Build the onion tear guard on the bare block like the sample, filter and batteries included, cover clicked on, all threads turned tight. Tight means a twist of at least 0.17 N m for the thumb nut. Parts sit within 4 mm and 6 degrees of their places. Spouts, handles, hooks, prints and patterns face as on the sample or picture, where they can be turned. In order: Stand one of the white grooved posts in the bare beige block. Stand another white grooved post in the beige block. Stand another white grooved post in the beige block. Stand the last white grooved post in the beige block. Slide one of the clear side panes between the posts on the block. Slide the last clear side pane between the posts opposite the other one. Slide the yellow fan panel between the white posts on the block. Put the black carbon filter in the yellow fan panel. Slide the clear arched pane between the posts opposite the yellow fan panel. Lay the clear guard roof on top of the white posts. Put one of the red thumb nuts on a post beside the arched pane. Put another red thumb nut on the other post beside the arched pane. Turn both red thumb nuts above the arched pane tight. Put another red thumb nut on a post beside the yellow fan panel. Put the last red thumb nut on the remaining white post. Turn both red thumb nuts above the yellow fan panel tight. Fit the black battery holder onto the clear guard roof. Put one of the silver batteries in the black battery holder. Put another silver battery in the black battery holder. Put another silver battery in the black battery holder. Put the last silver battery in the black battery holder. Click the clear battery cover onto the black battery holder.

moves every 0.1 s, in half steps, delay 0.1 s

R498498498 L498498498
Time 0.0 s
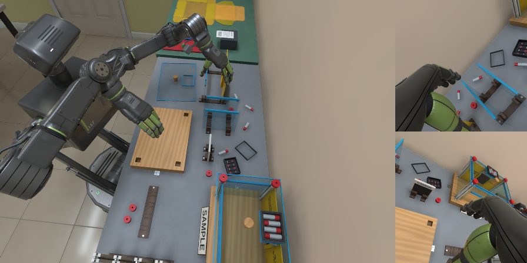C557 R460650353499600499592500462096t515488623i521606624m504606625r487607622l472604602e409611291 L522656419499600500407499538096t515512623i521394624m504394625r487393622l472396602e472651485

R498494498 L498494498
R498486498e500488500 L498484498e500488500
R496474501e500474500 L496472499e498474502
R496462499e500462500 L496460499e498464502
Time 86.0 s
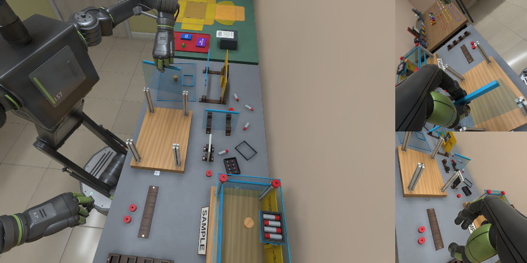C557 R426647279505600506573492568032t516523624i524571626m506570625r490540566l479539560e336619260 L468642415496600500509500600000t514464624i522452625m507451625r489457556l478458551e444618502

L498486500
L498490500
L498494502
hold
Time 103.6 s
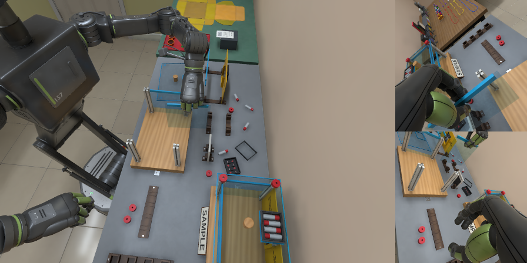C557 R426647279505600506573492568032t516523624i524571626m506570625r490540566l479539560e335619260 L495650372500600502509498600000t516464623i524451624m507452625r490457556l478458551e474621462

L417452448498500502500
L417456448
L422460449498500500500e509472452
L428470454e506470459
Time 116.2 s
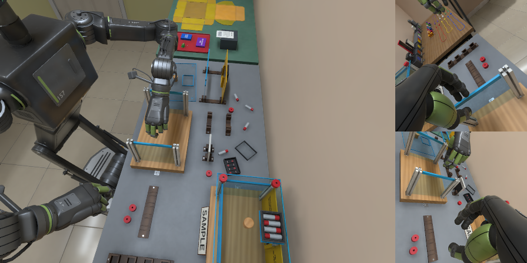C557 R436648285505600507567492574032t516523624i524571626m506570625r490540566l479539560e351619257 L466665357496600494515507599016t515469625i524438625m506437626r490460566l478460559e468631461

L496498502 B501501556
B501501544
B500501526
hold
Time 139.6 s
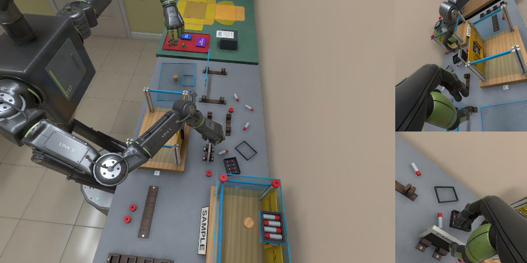C557 R518691364499600498600500492028t515525624i524567626m506569625r490540566l479539560e442646309 L474646466503600491466509594016t515469624i524437625m506438625r490460566l478461560e401616523

R498530498i500494500m500495500
R498524498t500503500i500494500m500495500
R498514500t500504500i500494500m500495500
R498506500t500504500i500494500m500495500
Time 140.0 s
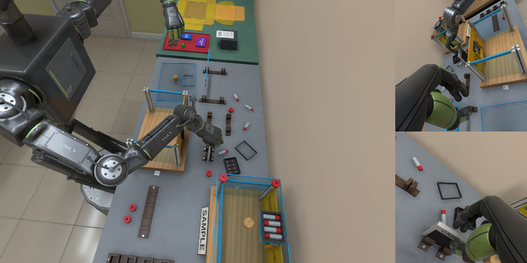C557 R519698364499600498600501492018t515529624i524560626m506563626r490540566l479539560e440649310 L475646466503600491466509594016t515469624i524437625m506438625r490460566l478461560e401616523

R496502499t500504500i500494500m500494500
Rt500504500i500493499m500494499
Rt500504500m500494499
R498498498t500499500i499498500m500495500
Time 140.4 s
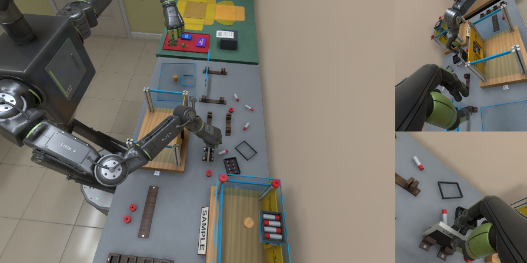C557 R518698364500600498600500492007t515533624i525553626m506555625r490540566l479539560e440650310 L475646466503600491466509594016t515469624i524437625m506438625r490460566l478461560e401616523

Rt500501500m500498501
Rt500507498i498496498m500500499r500500499l500500499
Rt501514496i499494497m500498497r500500497l500500498
Rt501517495i498493497m499495497l501500497
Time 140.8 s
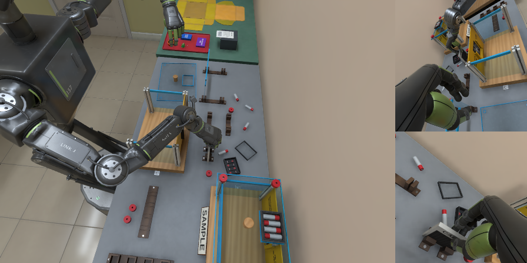C557 R518698364499600498600500492005t515533624i524553626m506554625r490540566l479539559e440650310 L474646466503600491466509594016t515469624i524437625m506438625r490460566l478461560e401616523

Rt501514495i498492497m499495497r500500497
Rm499494497r500500497l501501497
Rt501513496i498491497r500500497
Rr500500497l500500498
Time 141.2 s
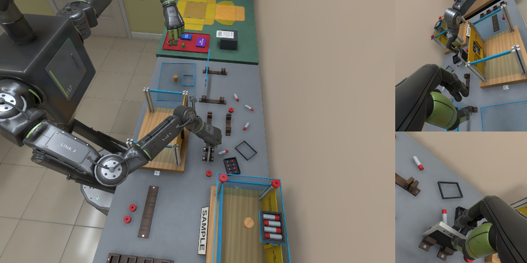C557 R518698364499600498600500492003t515535624i524553626m506553624r490540562l479540555e440650310 L475646466503600491466509594016t515469624i524437625m506438625r490460566l478461560e401616523

R498494498r500500497l500500498
R498476498
R498452498
R498422500m500495498r500501498l500501498
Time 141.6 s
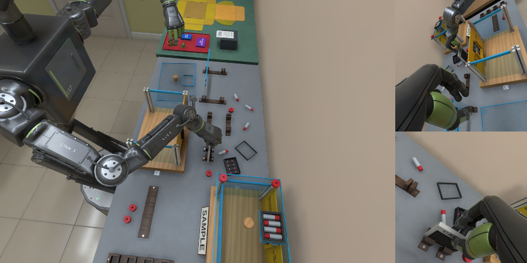C557 R518696364499600498600500492003t515535624i524553626m506553624r491540559l479540553e440649310 L475646466503600491466509594016t515469624i524437625m506438625r490460566l478461560e401616523

R498402498e517454495
R498394498e519446497
R498392498r499501499l500501499e518446501
R494392501
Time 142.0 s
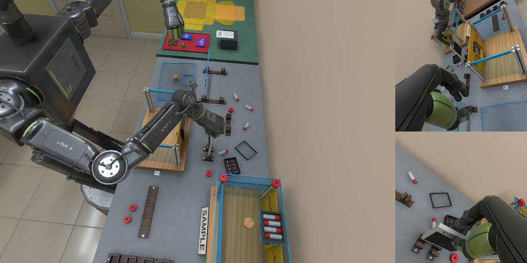C557 R519675364500600498600500491003t514535624i524552626m506554625r491541557l479541551e443641308 L474646466503600491466509594016t515469624i524437625m506438625r490460566l478461560e401616523

R487394504
R476398511i498493497r500502499
R463404517500500498500
R443420526
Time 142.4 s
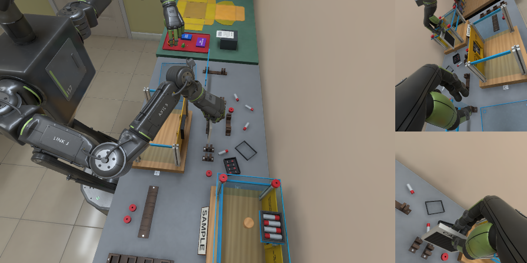C557 R515654366500600498600500491003t514535624i523552626m506554625r490542556l478542551e446630309 L475646466503600491466509594016t515469624i524437625m506438625r490460566l478461560e401616523

R428440535e507474509
R414466544e506486513
R410490547e505486509
R412518547e503478505
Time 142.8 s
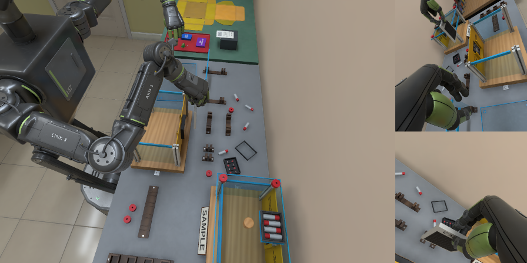C557 R502643372501600498600499491003t514535624i523552626m506554625r490543556l478542551e447625310 L474646466503600491466509594016t515469624i524437625m506438625r490460566l478461560e401616523

R419540542e502472500
R437558529500500500500e500482498
R459568516e498510498
R479556507
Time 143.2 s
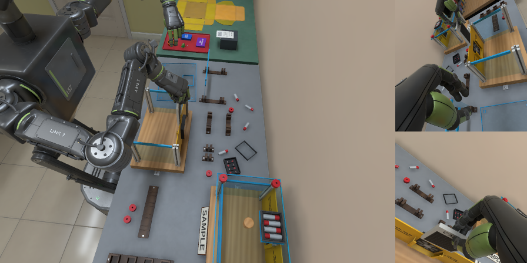C557 R486651381502600498600498491003t514535624i523552626m506554625r490543556l478542551e448621310 L474646466503600491466509594016t515469624i524437625m506438625r490460566l478461560e401616523

R491538503
R498520500m499493496
hold
hold
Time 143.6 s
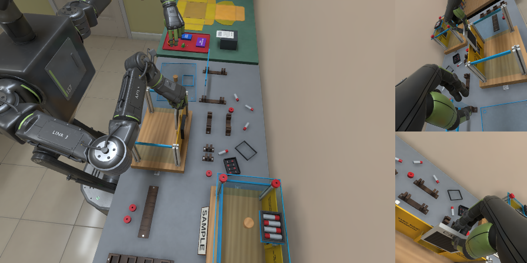C557 R484660382501600498600498491003t514535624i523552626m506554625r490543556l478542551e447625310 L475646466503600491466509594016t515469624i524437625m506438625r490460566l478461560e401616523

R496498497
hold
R503502496500502500500
R509506495500506500500
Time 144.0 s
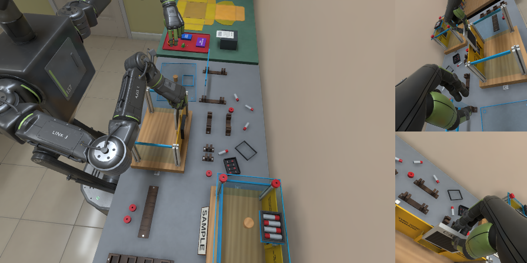C557 R484660382501600498600499491003t514535624i523552626m505553624r490543556l478542551e447625309 L474646466503600491466509594016t515469624i524437625m506438625r490460566l478461560e401616523

R511508496502508498500
R509508495502508498500
hold
hold
